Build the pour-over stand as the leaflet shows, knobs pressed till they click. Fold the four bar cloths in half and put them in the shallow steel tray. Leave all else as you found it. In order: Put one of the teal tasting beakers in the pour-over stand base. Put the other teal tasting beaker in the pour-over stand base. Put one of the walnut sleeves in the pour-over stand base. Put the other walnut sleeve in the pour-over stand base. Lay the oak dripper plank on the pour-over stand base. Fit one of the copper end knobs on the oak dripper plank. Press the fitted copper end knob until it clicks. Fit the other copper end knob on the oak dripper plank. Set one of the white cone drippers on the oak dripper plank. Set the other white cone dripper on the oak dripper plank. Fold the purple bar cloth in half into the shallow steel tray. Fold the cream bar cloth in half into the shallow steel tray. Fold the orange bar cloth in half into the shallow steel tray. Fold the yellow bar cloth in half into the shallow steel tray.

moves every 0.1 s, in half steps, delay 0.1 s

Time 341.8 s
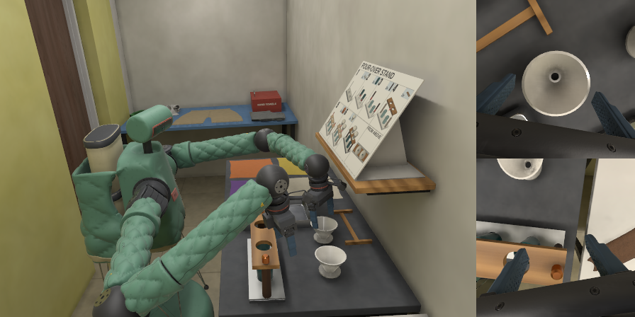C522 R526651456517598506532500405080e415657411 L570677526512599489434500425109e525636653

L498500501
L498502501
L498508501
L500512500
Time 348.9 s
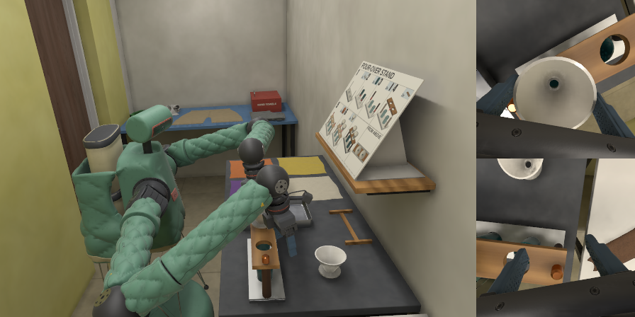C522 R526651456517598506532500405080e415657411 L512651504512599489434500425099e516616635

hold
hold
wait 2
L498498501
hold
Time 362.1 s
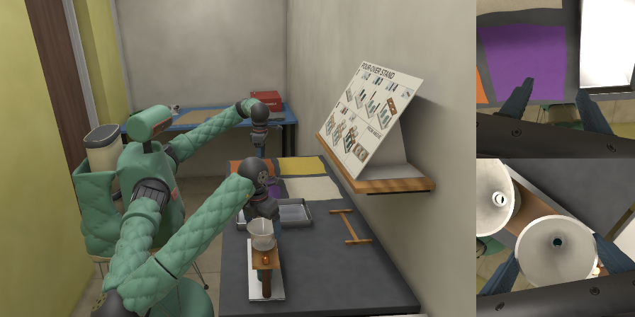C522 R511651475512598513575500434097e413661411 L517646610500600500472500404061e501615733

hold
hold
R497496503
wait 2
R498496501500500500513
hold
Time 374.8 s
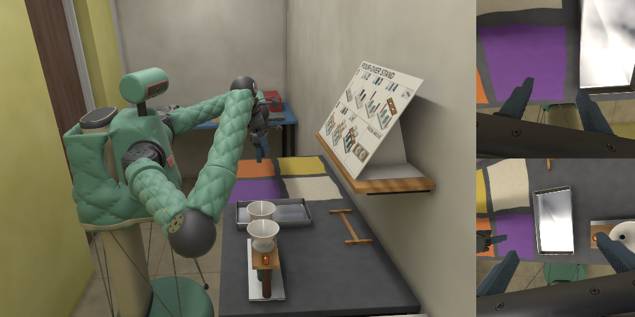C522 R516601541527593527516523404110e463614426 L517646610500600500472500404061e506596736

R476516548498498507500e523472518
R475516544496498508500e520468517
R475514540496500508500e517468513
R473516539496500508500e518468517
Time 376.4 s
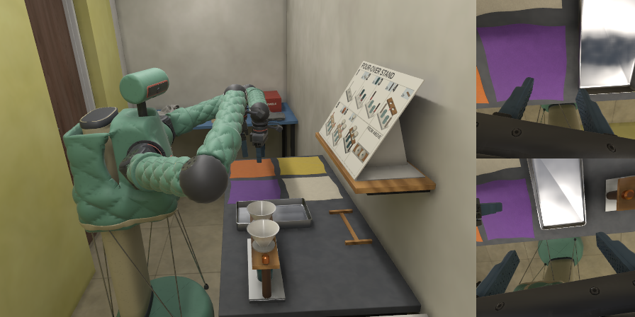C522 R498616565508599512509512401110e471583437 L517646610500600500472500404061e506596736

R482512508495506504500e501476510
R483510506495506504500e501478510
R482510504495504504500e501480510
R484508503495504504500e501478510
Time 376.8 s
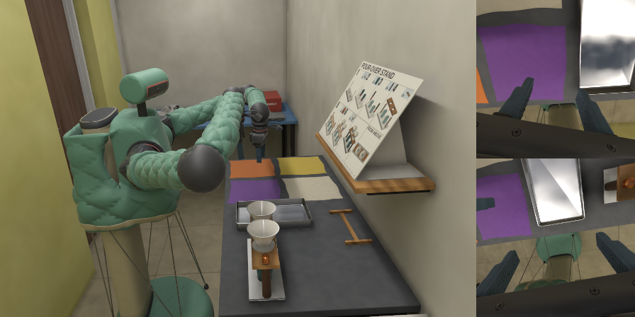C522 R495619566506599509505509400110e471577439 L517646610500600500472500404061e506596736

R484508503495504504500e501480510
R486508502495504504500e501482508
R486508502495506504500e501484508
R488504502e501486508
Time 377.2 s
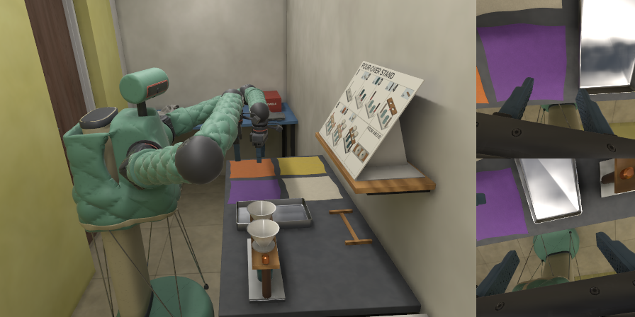C522 R492621566503600505502505400110e470572441 L517646610500600500472500404061e506596736

R488504502496504501500e502488506
R489504499496504501500e500488506
R490504501496504501500e502490506
R492502501e499492504
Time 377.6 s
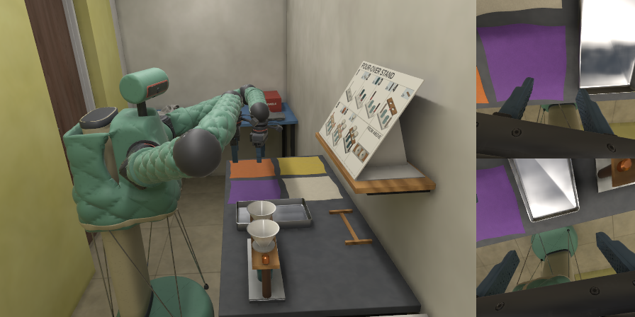C522 R490623566502600502498502400110e468568442 L517646610500600500472500404061e506596736

R492502501499502503500e501494504
R492500501499502503500e503498503
R494500502498502501500e506498504
R496500501498502501500e506498504
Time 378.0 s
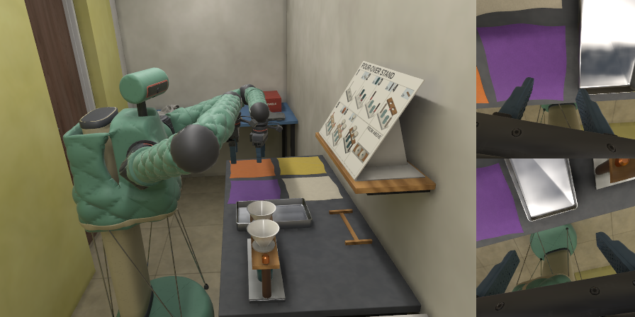C522 R489624566500600501496501400110e467566442 L517646610500600500472500404061e506595736

R496500501e505500503
hold
hold
R497496503
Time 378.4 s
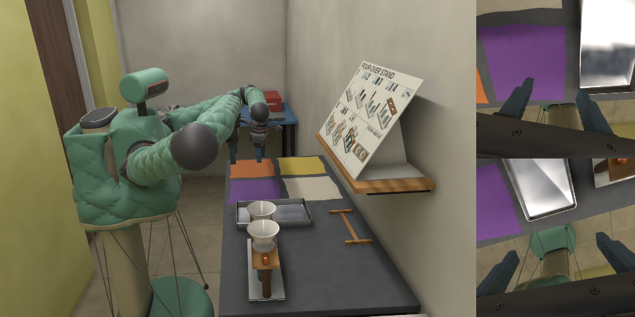C522 R489625566500600500495500400110e467565442 L517646610500600500472500404061e506595736

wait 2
E501501
E514512
E542533
E574559
E595575
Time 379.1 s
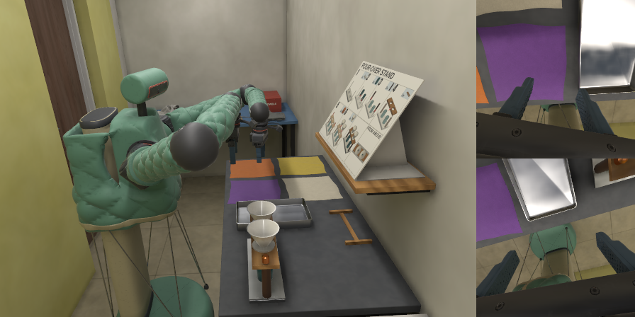C522 R489624566500600500495500400110e467565443 L517646610500600500472500404061e506595736

E594576
E572558
hold
hold
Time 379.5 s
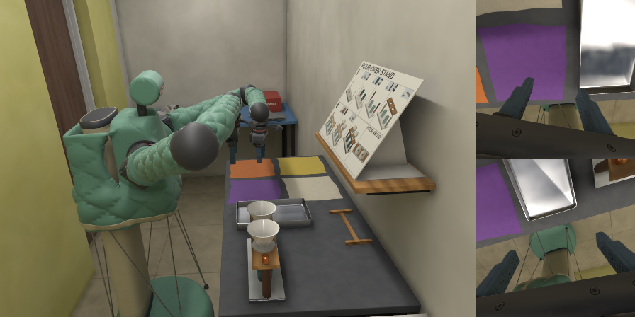C522 R489624566500600500495500400110e467565443 L517646610500600500472500404061e506595736

hold
hold
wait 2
R497498504
R496502510 L501502504500498500500
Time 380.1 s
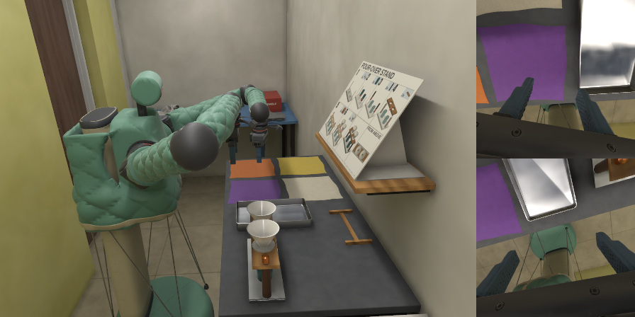C522 R489625566500600500495500400110e467565443 L517646610500600500472500404061e506595736

R497508520500500500491 L505506509500498500497
R496518538 L512514514500496500500
R495526556500500500483 L519520519500496500500
R494536572e565474570 L524528526500494500500
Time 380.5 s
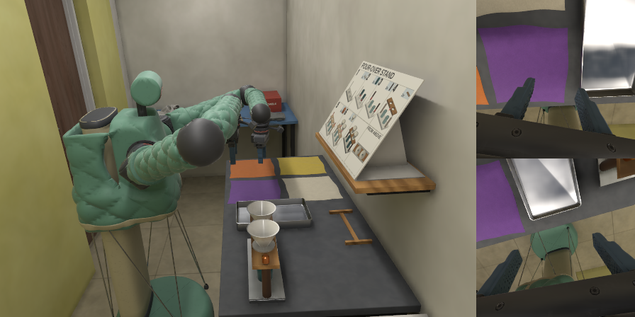C522 R488627571500600500495500400093e471563446 L519648612500600500474500404058e505597737

R495540580500500498491e572472581 L528532529500494500497
R492542582e575478587 L528532527500492498500
R493542580500500500491e574484589 L528530525500492498500
R493544580e574490593 L528532525500494500500
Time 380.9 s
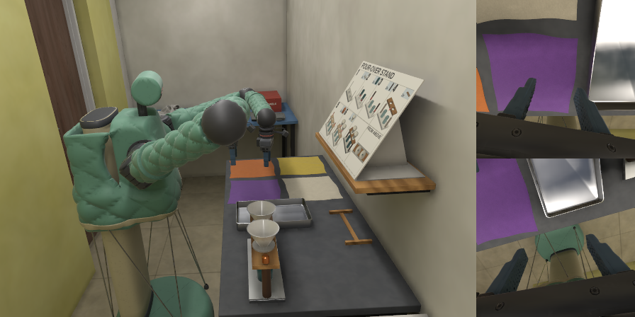C522 R488636587500600500495500400075e485557462 L526655617500600500478500402055e504601741

R493542580500500500491e571494597 L528532527500494500496
R493542580e567498598 L528534527500492498500
R493544580502500498493e563502598 L524532526500492498500
R493550576e559510595 L518536525500494500500
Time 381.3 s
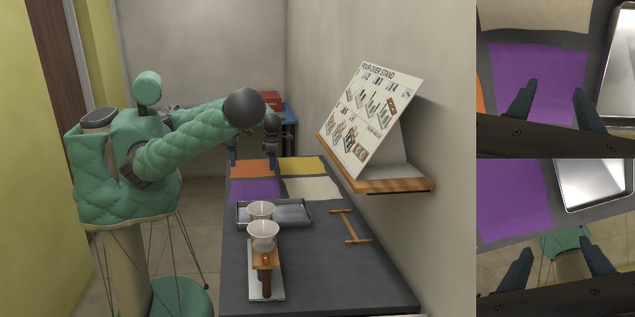C522 R487646603500600499495499400059e498553483 L532663623500600500483500401051e502605744

R494556570500500500496 L514538523500494500497
R494564562500500500500 L511540520500494500500
R495568556502500500497 L507536517500494498500
R495572552 L503538517500494500500
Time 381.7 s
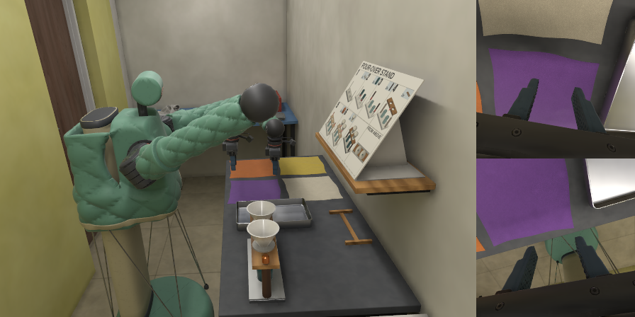C522 R486659618500600499495499400052e510555503 L535671628500600500488500401048e500610747

R496574548500500500496e544540578 L500540514500494500497e494522509
R494576548500500498500e541540580 L498542514500492500500
R494574546502500498496e536544575 L496540513500494498500
R495574544 L496542513500494498500
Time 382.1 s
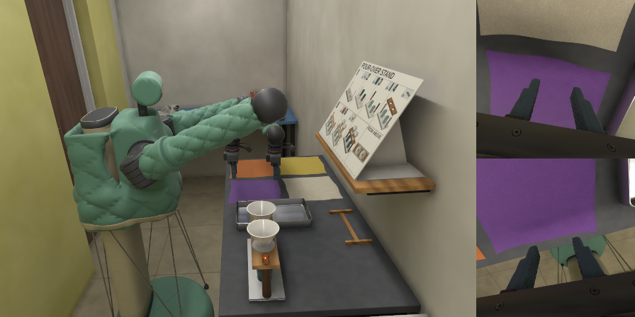C522 R485674628500600499495499400044e518561521 L536680631500600500493500400045e498614750

R497578540 L496546512500494500500
R498572526 L499552506
R496566512 L498558502
R498546502 L498548500
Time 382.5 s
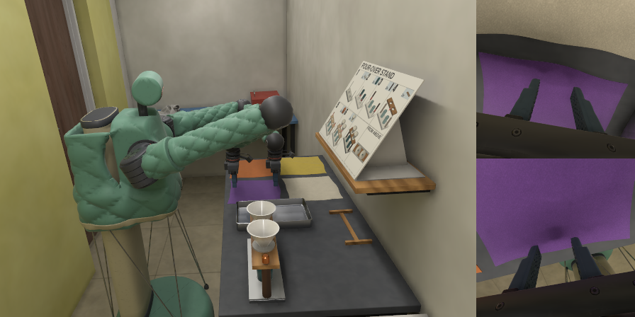C522 R485690636500600500495500400044e525571534 L535691634500600500496500400045e497619752

R496528497 L498530498
R496510497e503510507 L498510498
Re502506502
hold
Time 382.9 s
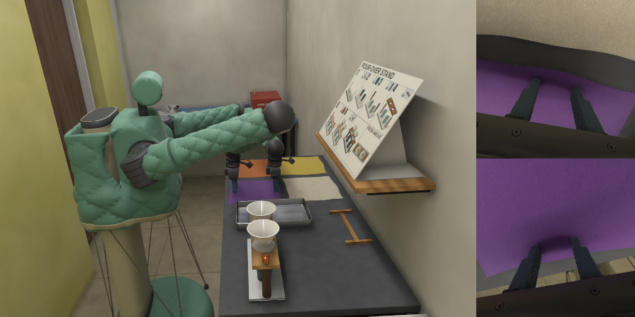C522 R485696636500600500495500400044e527576537 L535697634500600500495500400045e497624752

hold
hold
hold
R499498496 L499498496
R499498494 L499498494
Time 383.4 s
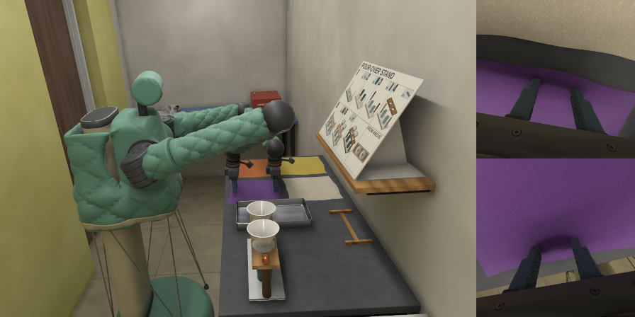C522 R485696636500600500495500400044e527576538 L535697634500600500495500400045e497624752

hold
L499496496
hold
hold
R498500500 L498498500
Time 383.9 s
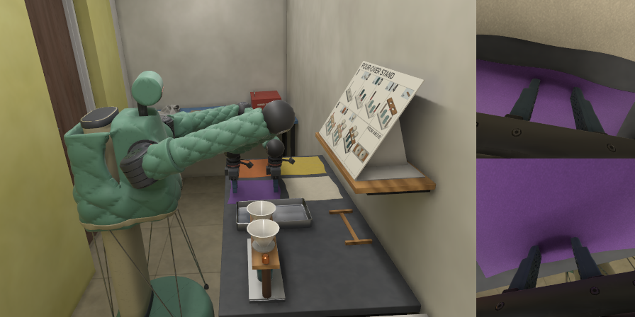C522 R485696635500600500495500400044e527576537 L536697633500600500495500400045e498624751

R498502498 L498500500
R498504498 L498504498
R498504498 L498506498
R498506498 L498506498
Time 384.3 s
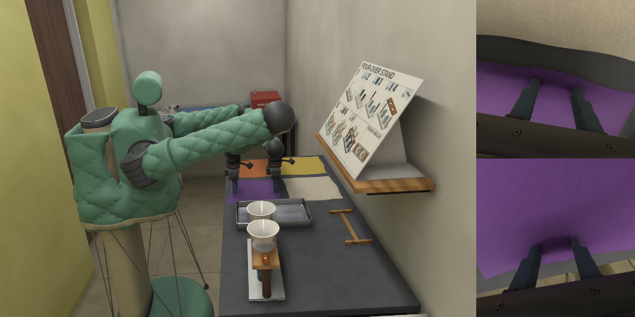C522 R485697635500600500495500400044e527576537 L536697633500600500495500400045e498624751

R498506498 L498506498
R498504500 L498506498500500500497
R498506500 L498506498500500500508
hold
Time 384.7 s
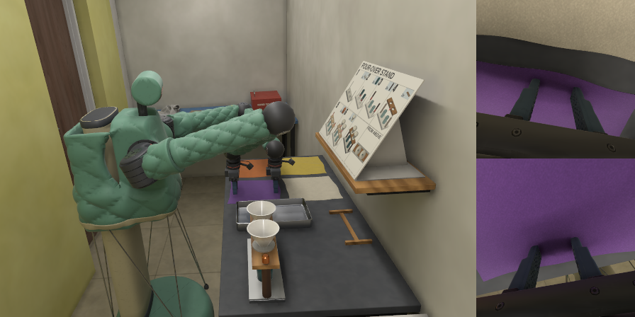C522 R485698635500600500495500400044e527577537 L536698633500600500495500400045e498625751

R498504500500500500500
hold
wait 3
R498504500500500500495 L498504500500500500496
R498504500500500500490 L498502500500500500490
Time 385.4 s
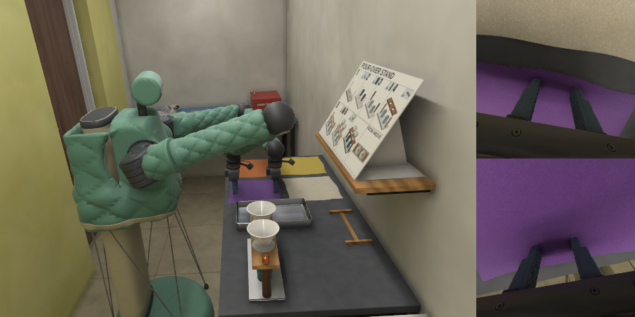C522 R485698635500600500495500400044e527577537 L536698633500600500495500400043e498625751

R498502500500500500490 L498502500500500500490
hold
L496502497
R496502497500500498496 L496502497500500500497
hold
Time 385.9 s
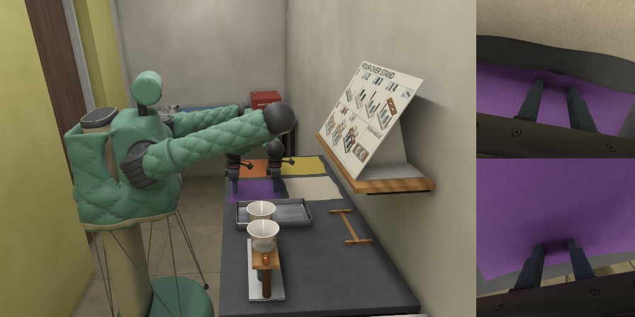C522 R485698636500600500495500400034e527577538 L536698633500600500496500400034e498625751

R498502498500500500500
R498504498500500500494 L498502498500500500494
hold
hold
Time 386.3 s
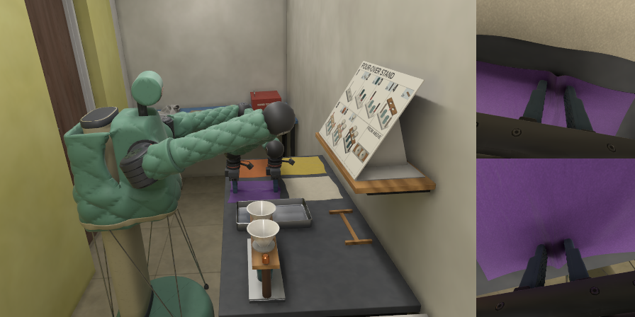C522 R485698636500600500495500400026e527577538 L536698633501600500496500400026e498625752

hold
R496502497500500500495 L498502498500500500495
hold
hold
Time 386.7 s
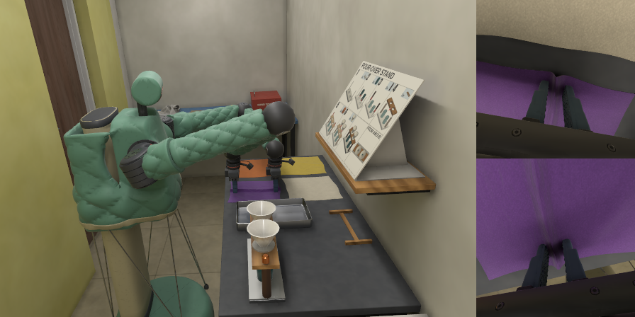C522 R485698635500600500495500400021e527577538 L536698633501600500496500400021e498625751

hold
R498504498500500500495 L498502498500500500495
hold
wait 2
R498502498500500500494 L498502498500500500495
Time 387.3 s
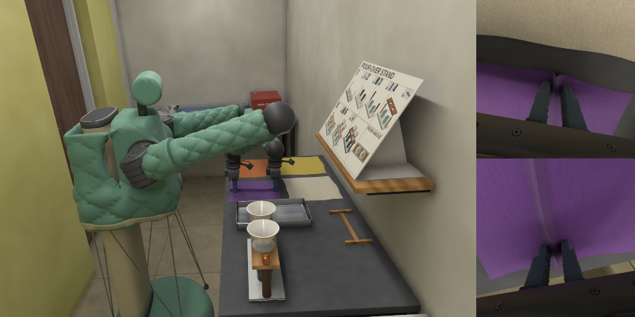C522 R485698635500600500495500400017e527577538 L536698633501600500496500400017e498625751

hold
hold
hold
R498502498500500500494 L498502500500500500494
R498502498500500500494 L498502500500500500494
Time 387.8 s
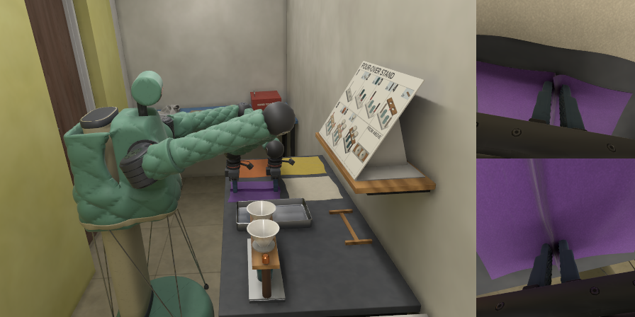C522 R485698635500600500495500400012e527577537 L536698633501600500496500400012e498625751

L496502497500500500495
hold
hold
hold
hold
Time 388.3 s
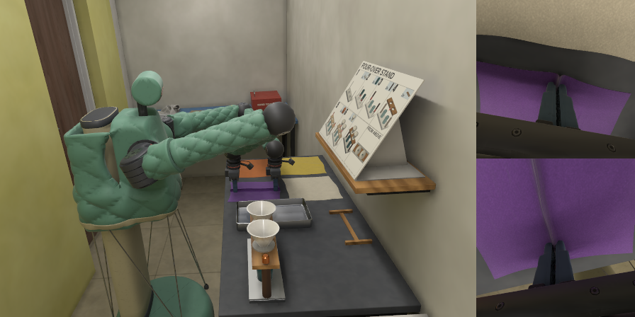C522 R485698636500600500495500400003e527577537 L536698633501600500496500400002e498625752

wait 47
R496498497 L498496500
R496490497 L498490500
R498474498 L498474498
R498460498 L496460497e502478498
R496450497e488472484 L496448497e502474498
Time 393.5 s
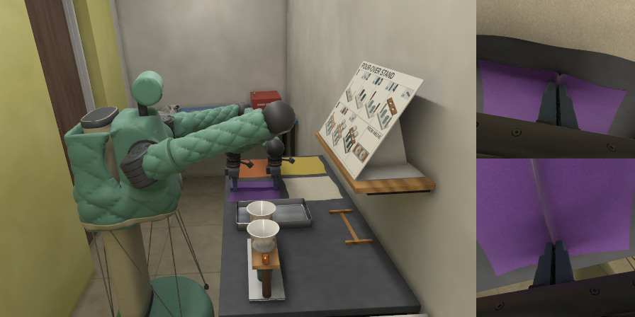C522 R485695635500600500495500400003e527576537 L536695633500600500496500400002e497624752

R496444499 L498444498
R498438500 L498440498
R498442498 L498442498
R500442498 L498442498
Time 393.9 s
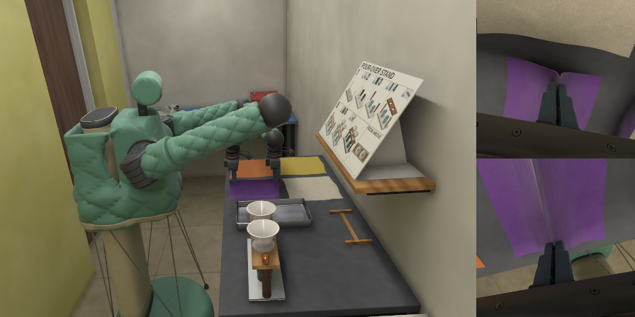C522 R485684635500600500495500400003e524569533 L535684633501600500496500400002e497618752

R498440498 L498440498
R498442498 L498440498
R498440500e485474479 L498440498e501472496
R498442500 L498442498
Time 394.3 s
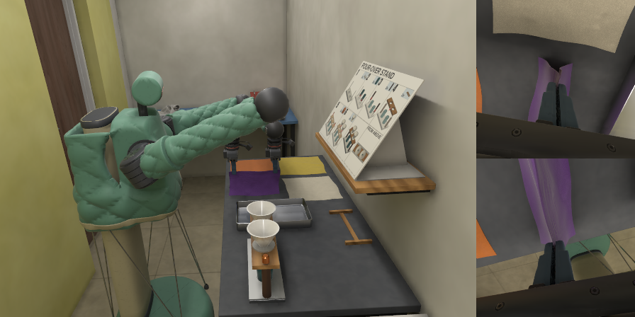C522 R485672635500600500495500400003e520563528 L536672633501600500496500400002e496612752

R498442500 L498442498
R498446498 L498446498
R498454498 L498454498
R498466498 L498468498
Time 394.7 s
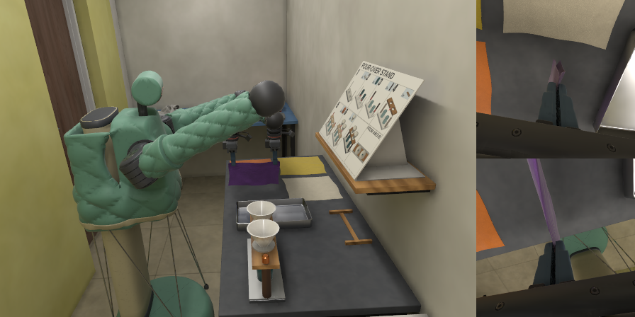C522 R485661635500600500495500400003e517557525 L535661633501600500496500400002e496606752

R496480497 L498478498
R496490499 L498488498
hold
hold
